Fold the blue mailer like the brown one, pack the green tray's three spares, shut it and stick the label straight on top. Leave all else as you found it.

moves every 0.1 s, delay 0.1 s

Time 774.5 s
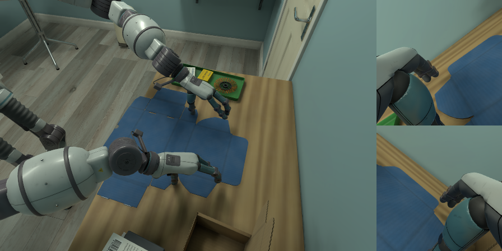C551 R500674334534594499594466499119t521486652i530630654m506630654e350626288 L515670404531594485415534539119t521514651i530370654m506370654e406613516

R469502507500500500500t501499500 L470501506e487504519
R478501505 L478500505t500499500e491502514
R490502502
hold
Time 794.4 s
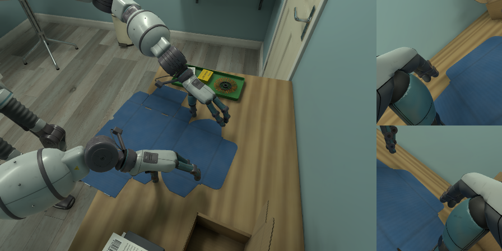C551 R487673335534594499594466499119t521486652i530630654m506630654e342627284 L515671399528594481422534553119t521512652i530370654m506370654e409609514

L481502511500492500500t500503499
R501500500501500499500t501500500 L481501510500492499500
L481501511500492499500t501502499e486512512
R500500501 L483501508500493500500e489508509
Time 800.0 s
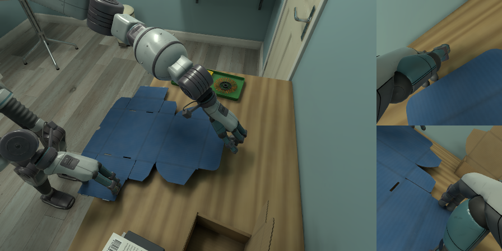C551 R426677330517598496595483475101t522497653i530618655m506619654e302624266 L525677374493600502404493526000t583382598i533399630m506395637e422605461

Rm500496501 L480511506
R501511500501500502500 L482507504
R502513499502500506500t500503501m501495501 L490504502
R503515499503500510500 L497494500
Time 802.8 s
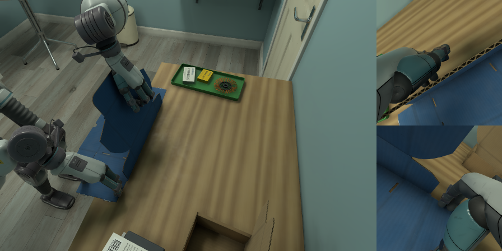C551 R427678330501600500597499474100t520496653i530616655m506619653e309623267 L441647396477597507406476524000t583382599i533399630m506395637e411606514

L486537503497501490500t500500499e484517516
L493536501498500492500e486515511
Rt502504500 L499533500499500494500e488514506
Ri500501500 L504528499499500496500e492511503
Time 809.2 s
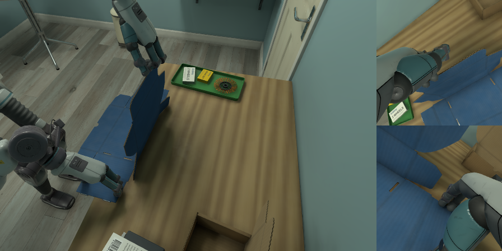C551 R428678330501600500596499474102t521496653i530618654m506618653e309623267 L456601393461591510412460523000t583382598i533399630m506395638e426573501

hold
L502503498
L503504497
hold
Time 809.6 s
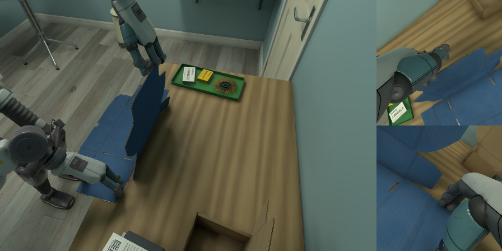C551 R428678330501600500596499474102t521496653i530618654m506618653e309623267 L456601392461592510411460523000t583382598i533399630m506395638e426573500

hold
L502502499
hold
L507502498501500502500
L525499494502500506500
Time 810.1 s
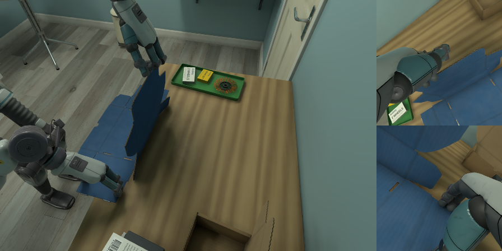C551 R428678330501600500596499474101t521496653i530618654m506618653e309623267 L457602392460591511412459523000t583382598i533399630m506395638e426573500

L540500490503500510500e509483474
L537511491502500509500e507482479
R498516500 L522524495502500506500e503495490
L505533500e499511500
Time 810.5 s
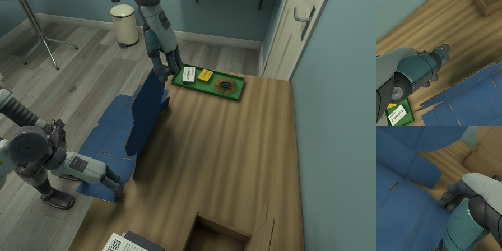C551 R428678329501600500597499474102t522495653i530618654m506617653e309623267 L469605389449585514418447522000t583382598i533399630m506395638e429568491

L493535503e496518508
L484525505e495514515
L477518506e494511518
L470527507499500499500e492517522
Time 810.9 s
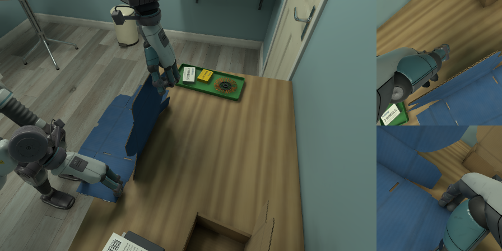C551 R428678330501600500596499474101t521496653i530618654m506618653e309623267 L462616391449585514418447522000t583382598i533399630m506395638e427574496

L468538508499500497500e489521525
L472545507499500496500e489524522
L481540504498500494500e490520519
L487536503498500492500
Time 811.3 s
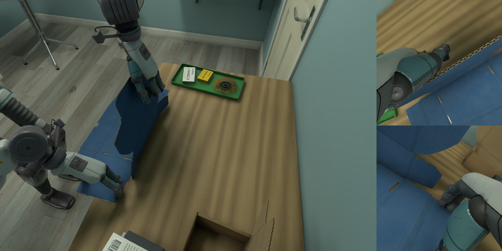C551 R428678330501600500596499474101t521496653i530618654m506618653e309623267 L451632394456589512414454523000t583382598i533399630m506395638e423583505

L487532503497500489500
L480530505496500487500e484524521
L473532507496500486500
L474535507497500486500
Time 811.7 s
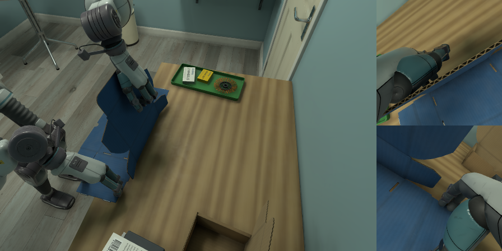C551 R428678330501600500596499474101t521496653i530618654m506618653e309623267 L443645396473596507407472525000t583382598i533399630m506395638e417592514

L479536505497500488500
L486536503497500490500
L492535502498500492500m501501500
L498531500499500494500e492514504
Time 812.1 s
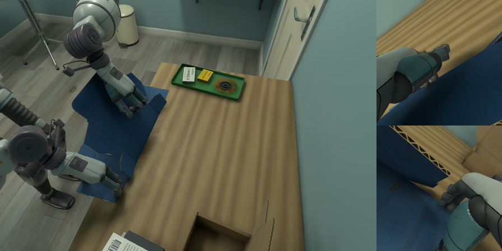C551 R427678330501600500596499474101t521496653i530618654m506618653e309623267 L437659398489599503404488525000t583382598i533399630m507395638e410601520

L502527499499500496500e495510502
L505521498499500498500e497507500
L505516498
L504512499
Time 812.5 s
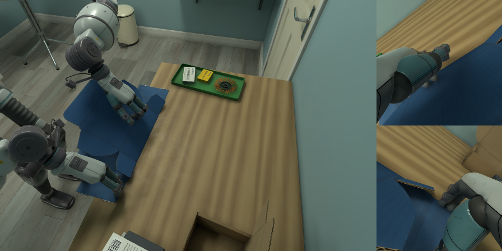C551 R428678330501600500596499474101t521496653i530618654m506618653e309623267 L438668398493600502404493526000t583382598i533399630m507396637e409604520

L502513500m500499500
L500514500
L499516500m499497502
L498518501m499497504
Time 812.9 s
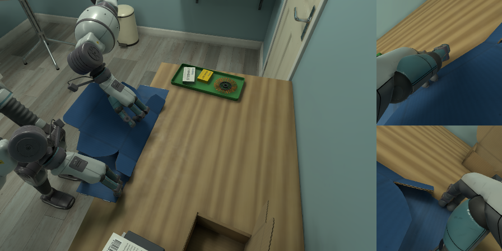C551 R427678330501600500596499474101t521496653i530618654m506618653e309623267 L438671398495600502403494526000t583382598i533399630m507398633e408606520

L497518501
hold
L498515501
Lm500496507
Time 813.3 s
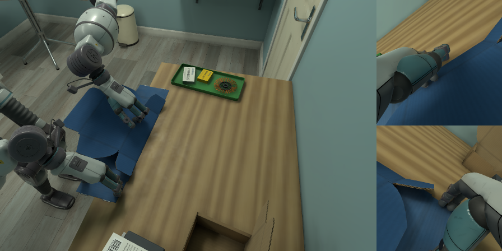C551 R427678330501600500596499474101t521497653i530618654m506619653e310623267 L438672398496600501403496526000t583382598i533399630m507398632e408607520

Lm500495508
Lm500494509
L498517501
L496521502m500492510
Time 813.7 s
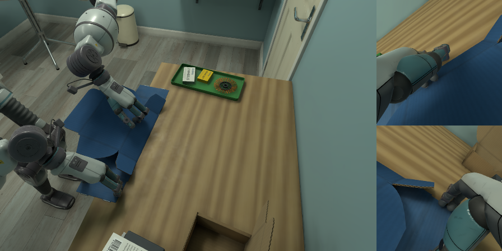C551 R427678330501600500596499474101t521497653i530618654m506619653e310623267 L438672398497600501403497525000t583382598i533399630m507399632e407608520

L496522502m500491511
Lm500491511
hold
Lm500490511
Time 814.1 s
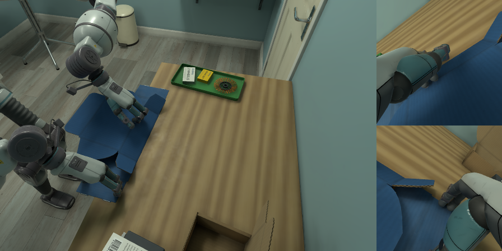C551 R427678330501600500597499474101t521497653i530618654m506619653e310623267 L437673398498600501403498525000t583382598i533399630m507398633e407608520

hold
Lm500489511
Lm500488511
hold
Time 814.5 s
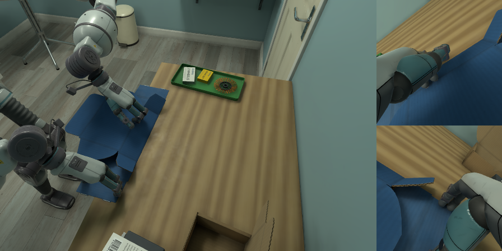C551 R427678330501600500597499474101t521497653i530618654m506619653e310623267 L437673398498600501403498525000t583382598i533399630m507399634e407608520

Lm501487510
hold
Lm500486510
Lm500486510
